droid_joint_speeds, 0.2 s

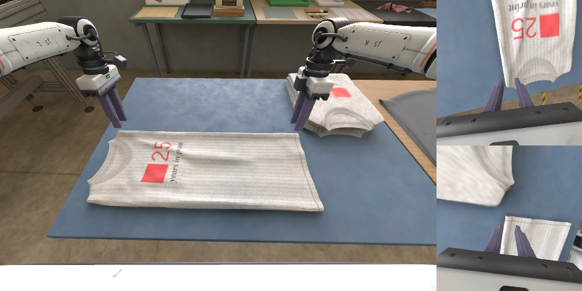R joints 97 30 -110 59 -72 89 -63, 553 -270 71, -19 0 -98, -98 3 19, 32. L joints 96 32 -111 47 -72 91 -78, 567 342 70, -19 0 -98, -98 2 19, 32. Torso joints 324. Base. Head 0 53. Camera 144 0 485, 60 0 -80, 0 -100 0

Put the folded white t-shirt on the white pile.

[0.08, 0.11, 0.00, 0.26, 0.02, -0.03, 0.34, 0.72, 0.12, 0.04, -0.15, 0.16, 0.14, -0.08, 0.28, 0.73, -0.001, 0.000, 0.000, 0.00, 0.00, 0.00]
